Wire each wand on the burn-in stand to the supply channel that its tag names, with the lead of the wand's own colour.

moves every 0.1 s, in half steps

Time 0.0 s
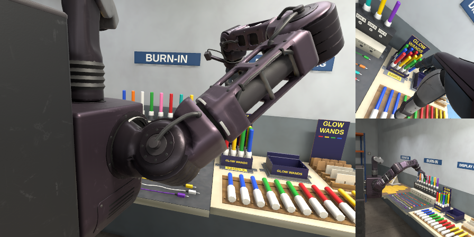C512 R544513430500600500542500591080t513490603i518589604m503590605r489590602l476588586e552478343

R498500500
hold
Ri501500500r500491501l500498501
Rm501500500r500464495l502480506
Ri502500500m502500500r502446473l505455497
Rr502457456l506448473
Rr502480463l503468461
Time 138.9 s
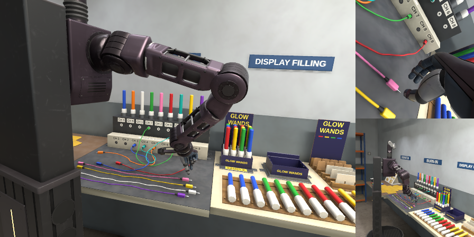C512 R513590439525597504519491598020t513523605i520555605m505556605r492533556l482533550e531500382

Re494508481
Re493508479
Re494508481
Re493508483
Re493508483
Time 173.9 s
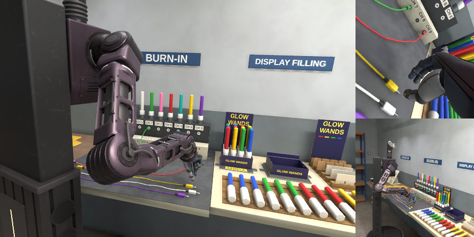C512 R517590427525597502522492597020t513523605i520555605m505555605r492533556l483533550e467541348

R493512504
R488526502
R485534502500502500500
R485536502
R489534504
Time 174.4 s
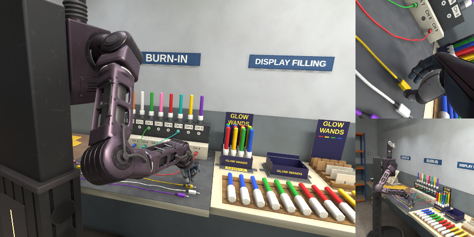C512 R514596427525597502523492597020t513523605i520555605m505555605r492533556l483533550e463543350

R493526504
R497516502
hold
Rt500505500i500497500m500496500
Rm500495500
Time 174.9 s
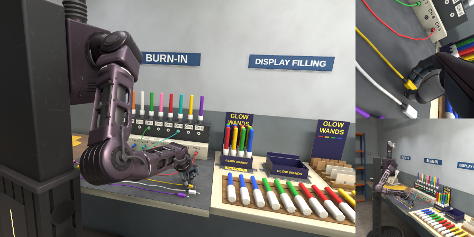C512 R513600428525597502523492597017t512524605i520554605m505553605r492533556l483533550e463544351

Ri500496500m500495500
Rt501506500i500496500m500495500
Rt501506500i500496500m500495500
Rt501506500i500496501m500495500
Rt501501499i500496500m500500499
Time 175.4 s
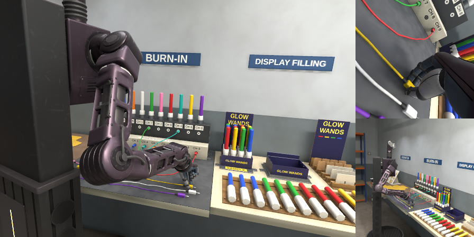C512 R513600428525597502523492597009t512527606i520549606m505548606r492533556l483533550e463544351

Rt501507498i499499499m500497498
Rt502514495i499497498m499494497r500500498l500500498
Rt503521493i498494497m499491496
Rt503521492i499492497m499491496r500500497
Rt503520493l501500498
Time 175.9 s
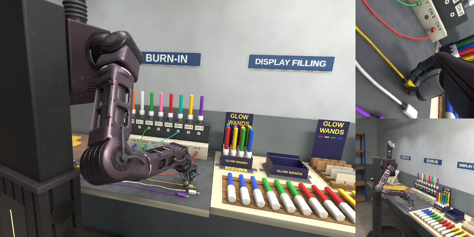C512 R513600428525597502523492597007t512529605i520549605m505548605r492533554l482533548e463544351

Rm500490496r500500497
Rl501500498
Rr500500498l500500498
R499500503m499490495r500500498l500500498
R499484503500494500500e508494491
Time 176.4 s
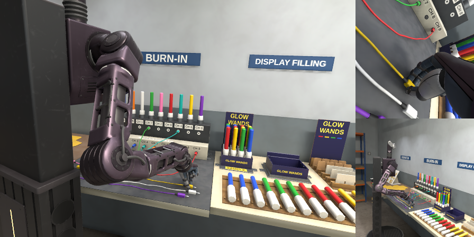C512 R513600428525597502522492597007t512529605i520549605m506548606r492533550l483533545e463544351

R499462503499484498500t502516495i498493498m499491496r500501498l500501498e529480479
R495444507499474498500t502514496i498495498m499493497e554464469
R488438516497466499500e569456472
R478448531497462499500t502515495i499494498r499501499l500501499e574466488
R470464545498460501500t501514495e569480504
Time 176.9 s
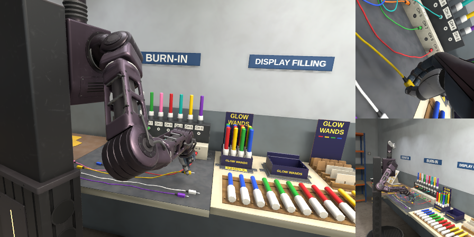C512 R510586432525597508495494600007t512529605i519550605m505548606r492534548l482534543e476536345

R464476553498460501500e567490520
R460480560499460498500t501515495m500492496r500501499l500501499
R460484562499460498500
R458486563498460501500r500501499
R459486561498460501500t501517494i499493497
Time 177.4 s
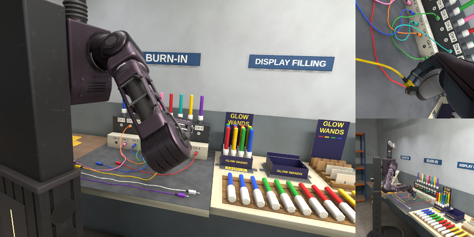C512 R499582448521597515459495591007t512529605i520549605m506548606r492536547l482535542e493536354

R459486561497460499500t501518493i499492497m499491496r500501500
R459486561497460499500t502519493
R459484561500460500500m499490495e535518572
R459484561500460500500
R459486561498460501500t502516494i499493497m500491496
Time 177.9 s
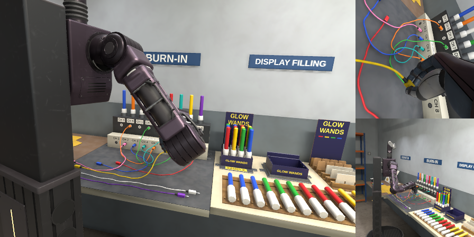C512 R489578464516597520429497570007t512529605i520549605m505548606r492536547l482535542e504540373

R459484561497460499500t501514495i499494498m500492496
R459486561497462499500t502516494
R461494557498460501500t502519493i498493497m499491495e516502585
R467508551498460501500m499490495e514496577
R480534541499462498500i498492497e502500564
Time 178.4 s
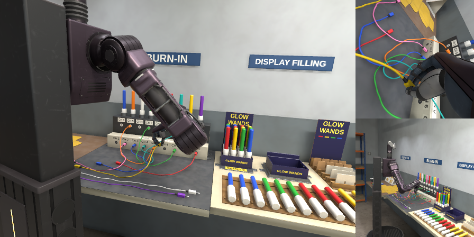C512 R479577479509597522408499540007t512529605i520549605m506548605r492536547l482535542e508541396

R489556534500464500500e499500554
R501558541500468500500e501496562
R511542556499476498500e495496572
R513524566499486498500e491494577
R513510566500494500500e497484571
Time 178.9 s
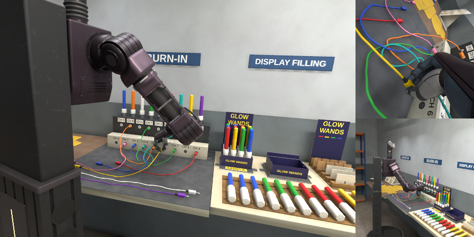C512 R481589492504597523402500518007t512529605i519549605m506548605r492536547l482535542e507541414

R510514550e497486550
R504524528t503520493
R501520509t503517494i499494498m499492497
Rt502515495i500495498m499493497
hold
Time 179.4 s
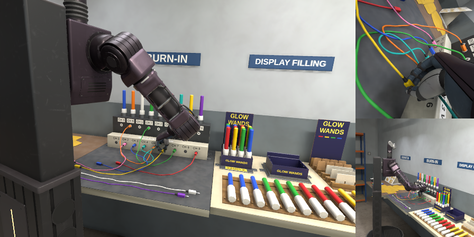C512 R482593498504597523402500518007t512529605i520549605m506549606r492536547l482535542e505539422

R498500501
R498500501
R498500501500498500500t502516494i498494498m499492496
R499498505502496499500t502518494i498493498m499491496
R500498512
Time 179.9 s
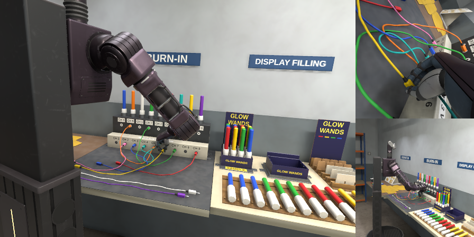C512 R482593498504597524401500517007t512529605i520549605m505549606r492536547l482535542e505539422

R501498513502498499500
R502498515
Rt502518493
R499498505t502519493i499492497m499490496
Rt502521491i499490496m499489495
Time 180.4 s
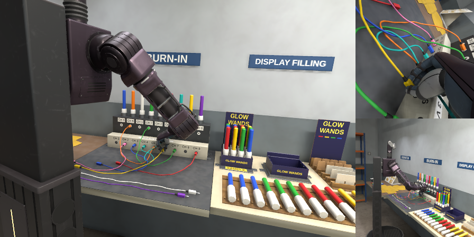C512 R482592501504597524401500516007t513530605i520550605m505549606r492536547l482535542e504539425

R499500503t502523490i498489496m499488494
Rt502525488i498488495m499487493
R501500506t502526488
R502500512i498487495m500486493
hold
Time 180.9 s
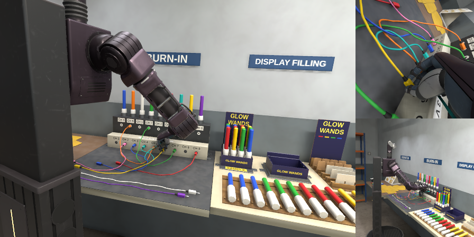C512 R483593502504597524401500516006t514530605i521550605m504548606r492536547l482535542e504539426

hold
hold
R499500503t502524489i497489496m500488494l500500501
R498500501t500514495i498494498m500494497r500499501l500500502
R497500499499502498500t499500499i499501500m500502499r500498505l501498505
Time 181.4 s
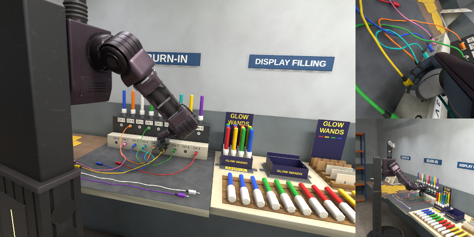C512 R483593502504597524401500516007t514530605i521550605m506549606r492536548l482535544e504539426

R495500496499504498500t499494500i500504500m500506500r500498508
R494504490500506500500t499494500i499504500m499506500r500499507l500499503
R496506484498508501500t499495500i499504500m499505500r500500505
R495504487498506501500t499498500i499502500r500500503l500500501
R497500495r500500501l500500501
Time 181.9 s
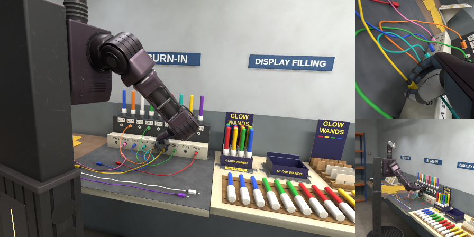C512 R482593499505597523402500521019t512523605i520555605m505555605r492534556l482533548e505540423

Rt500501500i500499500l500500501
Rt500506500i500495500m500496500l500499502
Rr500500499
Rt500506500i500495500m501495500
Rt500505500i500494500m501495500
Rt500501500i500494500m500495500
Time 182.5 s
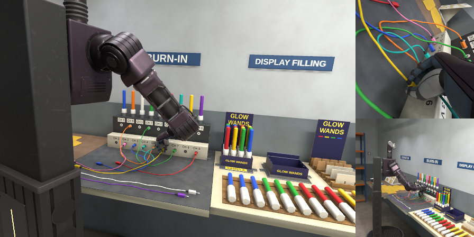C512 R482593500505597523402500521009t512529605i520549606m506551606r492534556l482532550e505540422

Rt501511497i499494498m499495498
Rt504532485i497484493m499485492r500500498l501501498
Rt508546469i495477487m498477486
Rt509549462i494474485m497475484r500500497
Ri493475485l500500498
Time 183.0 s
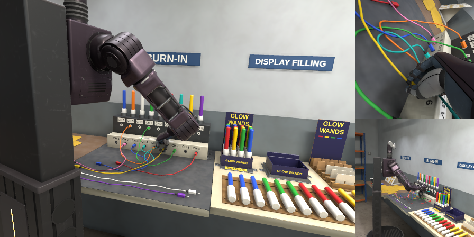C512 R482593500505597523402500521004t513531605i521546605m507549605r492534554l482533548e505540422

R499500503r500500498
R504498507t509547462m497475483r500500498l500500498
R507496512i494474484r500500498l500500498
R510496517
R512496521r500500498l500501498
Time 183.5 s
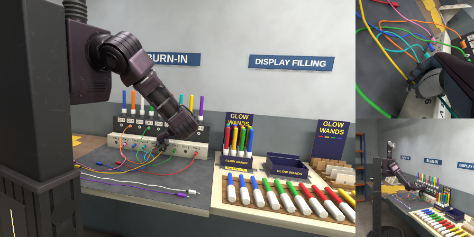C512 R483593500505597523402500520003t513532604i521547606m506549605r492534550l482533545e504539424

R514496524
R515498526
Rr500501498l500501499
hold
hold
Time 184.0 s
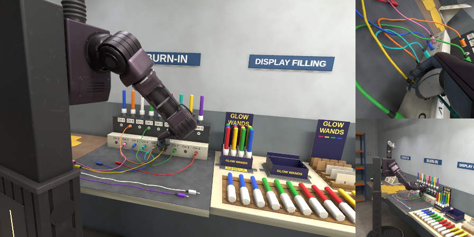C512 R484593501504597522402500519003t514533604i521548606m506551606r492535548l482535543e504539426

R506498510t507542468i493475486m497475485
R501498502t503525486i496487493m498486492r500500502l501499502
R500500500t500500498i499502498m499499498r500499505l501498505
R501496502t499490501i499507500m499504500l501498506
R498476497502506499500t500489501i499507500m499504500r499500504
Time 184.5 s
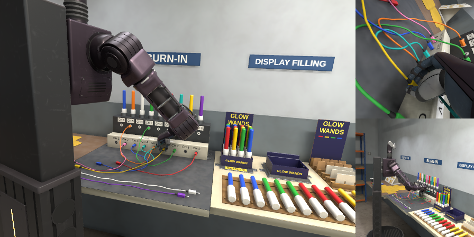C512 R484593501505597523402500521012t513528604i520553605m506554605r492534552l483533548e504539424

R496454489502510499500t499490501i499506500m499504500r499500503l500500503
R494440469500520500500t500496500i499503500m500502500
R495432452500530500500t500501500i500500501m500501500r500500502
R497434439501536502500t500501500i500499500m500499500
R502442435501538502500t500501500
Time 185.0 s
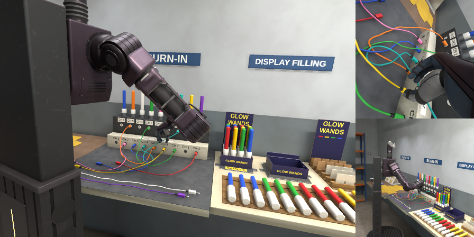C512 R483576490510597523410500543020t513523604i520556605m505556605r492534555l482533550e512537410

R512462433501538502500
R521482433501538502500
R527502431501536502500
R531514429501536502500
R533518428501538502500
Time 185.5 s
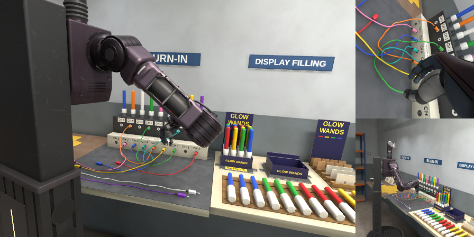C512 R490575471516597519430498571020t513523604i520556605m505555605r492534556l482533550e516532386

R534520430503538501500
R535522429502538499500
R534520430500536500500
R534520430501536502500
R534520430503536501500
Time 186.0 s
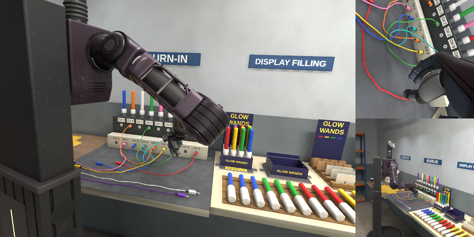C512 R500580452521597515458495591020t513523604i520556605m505555605r492534556l482533550e514523364

R535522429502538499500e457486425
R535522429500538500500e445496428
R535522429500538500500
R535522429500538500500
R535522429500538500500
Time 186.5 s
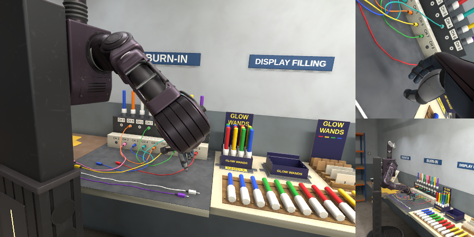C512 R510585433524597508492493599020t513523604i520556605m505555605r492534556l482533550e500520346

R535522429500538500500
R533522433500536500500
R529518442500532500500
R520514459500522500500
R512508477500514500500
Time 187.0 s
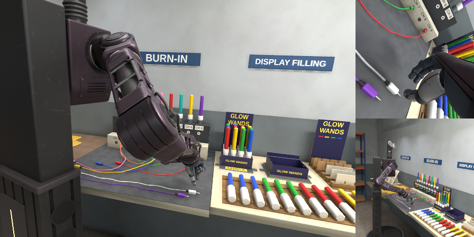C512 R518590418525597503518492598020t513523604i520556605m505555605r492534556l482533550e485521337

R506504490
hold
hold
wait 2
R494514506
R489528509502502499500
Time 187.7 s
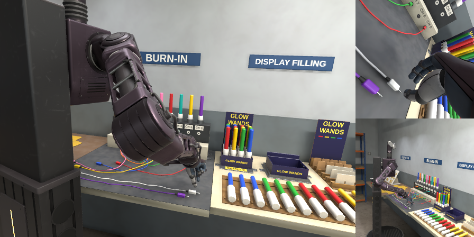C512 R518591417525597502520493598020t513523604i520556605m505555605r492534556l482533550e483522337

R486534508
R487536505
R491532505
R493524504
R497512502
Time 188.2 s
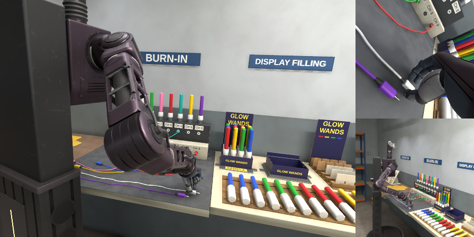C512 R515599418525597503521492597020t513523604i520556605m505555605r492534556l482533550e479528339

hold
R499502503t500505500i500496500m500495500
Rt500504500
Rt500505500i500496500m500495500
Rt501505500i500496500m500495500
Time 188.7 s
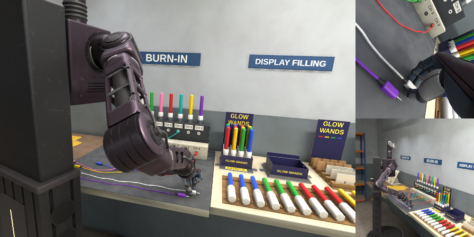C512 R515600418525597503521492597013t512526605i520552605m505551605r492534556l482533550e479528339

Rt501505500i500496500m500495500
Rt501506500i500496500m500497500
Rt501501499i500495500m500500499
Rt501507498i500499499m500497498
Rt502514496i499496498m500493497r500500498l500500498
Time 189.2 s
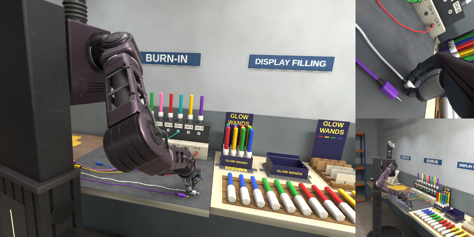C512 R515600418525597503521492597009t511526605i520548606m505549605r492534556l482533550e479528339

Rt503520493i498494497m500490496
Rt503520493i498492497r500500497
Rl501500498
Rm498490495r500500498
Rr500500498l501500498
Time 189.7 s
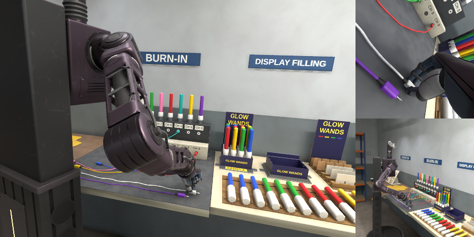C512 R515600418525597503521492597007t512529605i519548605m505548605r492534552l483533547e479528339

Rr500500498l500500498
R501498502
R501482502500494500500r500500498l500500498
R499462503499484498500t502517494i499493497m500492496r500500498
R489442509497474499500t502514495i500495498m500493497l500501498
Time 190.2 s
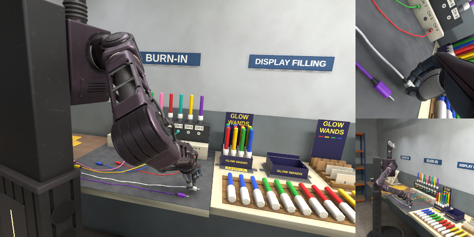C512 R515594418526597504513492599007t512528605i519548605m505548605r492533549l482533545e483524338

R474434519497468499500r500501498
R447448540497466499500t502515495i499494498
R422468556500466500500t502517494m500492496l500501499
R412482564500470500500t501514496m500493497r500501499
R411488565497472499500t501515495
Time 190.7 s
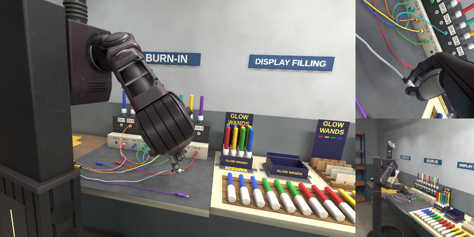C512 R498584430524596510484494599007t512528605i519549605m506548605r492535547l482535543e492519340

R409490566497472499500t501516494i499493497m499492496r500501500
R409490566500470500500t502518493i499492497m499491495r499501500
R409490566500472500500t502519493m499490495
R408490564498472501500
R409488566498472501500
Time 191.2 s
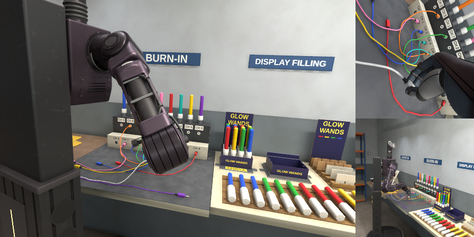C512 R474581447522596515459496591007t512529605i520548605m505548605r491536547l482535543e492537355

R409490566498472501500
R409490566498472501500e466566586
R409490566498470501500e462560591
R410490563498472501500
R408488564500472500500
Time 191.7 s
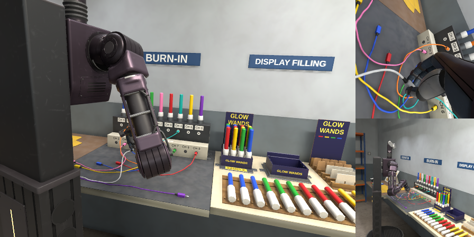C512 R450579465518597518437497578007t512529605i520548605m505548605r491536547l482535543e483553379

R409488566500472500500
R411490565498472501500
R409490566498472501500e469512607
R410488563500472500500e493496617
R410488563500472500500e508482627
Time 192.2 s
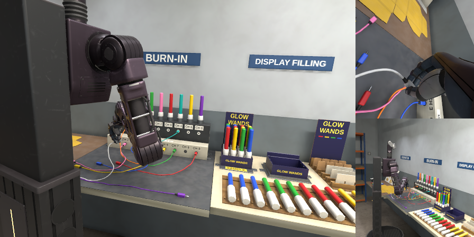C512 R428576480514597522421498561007t512529605i520548605m505548605r491536547l482535543e475558408

R412492564498472501500e507468629
R415500565498470501500e505456626
R425514559498468501500e507448613
R452542546498464501500e513454583
R481566536498464501500e510468550
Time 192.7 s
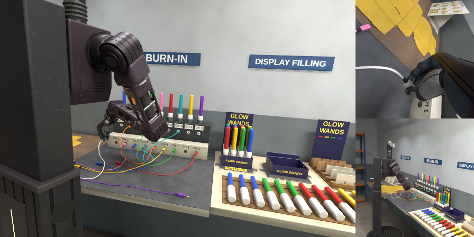C512 R408581497509597523405501532007t512529605i520548605m505548605r491536547l482535543e477548438

R503558545498472501500
R512538558499482503500
R515520563499490503500
R514512561498494501500
R510518545
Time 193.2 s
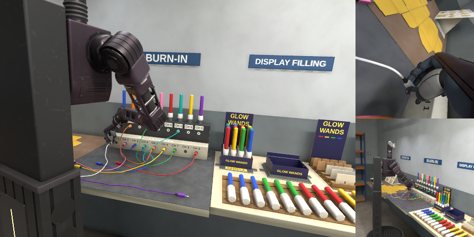C512 R411589512505597523402500519007t512529605i520548605m505548605r491536547l482535543e475541448

R505524525
R501518509503500501500
Rt500513495i499494498m500494497
hold
hold
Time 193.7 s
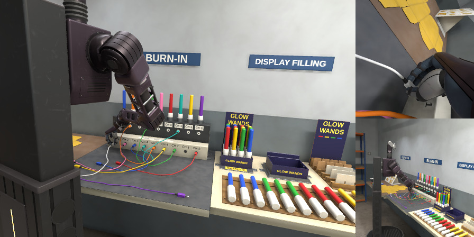C512 R411592514504597524402500519007t511528604i520548605m505548605r491536547l482535543e472540450

Rt501514496
hold
R498500497
hold
hold
hold
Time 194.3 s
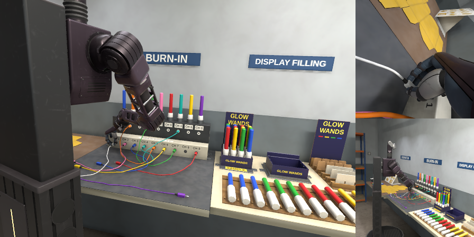C512 R411593513504597524402500519007t511528605i520548605m505549605r491536547l482535543e473540449

R500500504497504499500t502516495i499494498m500491497
R501500511496508500500t502517494i499493498e498490513
R502500515m499491496e500484516
R502498515e500486516
R501498509t503516494e499492510
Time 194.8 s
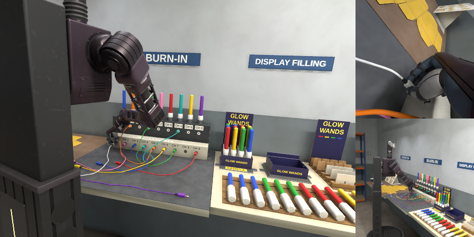C512 R411593516505598521403500522007t511529605i520548605m505549606r491536547l482535543e472538452

Rt503518494i498493497m499490496
Rt502520492i498491496m500490495
Rt502522491i498490496m500489494
R502500503t503524489i498489495m499487493
R502500508t503525489
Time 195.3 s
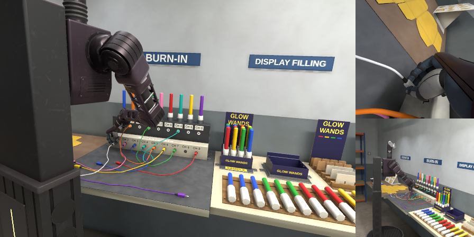C512 R411592516505598521403500522006t512529604i519548605m504548606r491536547l482535543e472537453

R504500511i498488495e499490510
Rt502524489e501490511
R505502509
hold
hold
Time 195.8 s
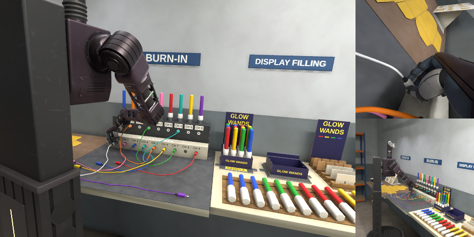C512 R412592517505598521402500522006t513530604i520549605m502548605r491536547l482535543e472536454

hold
R500500500t500517493i498491496m502490495
R499500498t500505499i499497499m501497499e506494503
R498500497t500499500i500502500m499501500e508490507
R499502494502500499500t500497500i500504500m499503500e509492504
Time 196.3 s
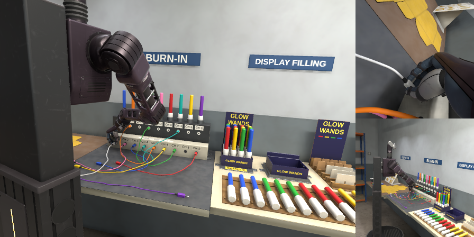C512 R411592517505597522403500522009t512528605i520549605m503549606r491536547l482535543e473535455

R498506489t501496499i500505500m499505499
R498506485502498499500m499504500
R498504488m500503500r500500501l500500501
Rt500499500m501501500r500500503l501498502
Rm502501500r500499503l501498505
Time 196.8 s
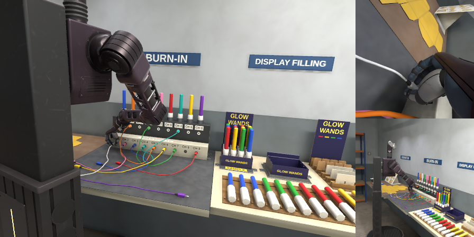C512 R411593515505597523402500521017t513524604i520554605m502554605r491536548l482535544e474535454

Rt500504501i500496501m503495500r501498507l501498506
Ri500496500
Rt500504500i500495500m501495500
Rt500505500i500494500m500494500
Rt500501500i500495500m500499500
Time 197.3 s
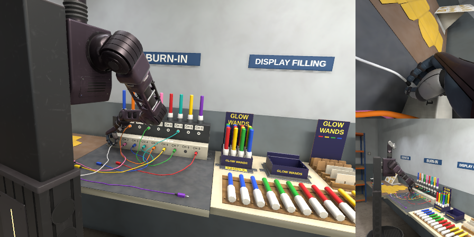C512 R411594515505597523402500521009t513527605i520549606m505550606r492534555l482532550e474535454

Ri500494500
Rt501512497i499495498m500493497
Rt504532485i497486493m499483491r499501498l500501499
Rt507545469i495479487m498476485r500500497l500500498
Rt509548463i493475485m498473482
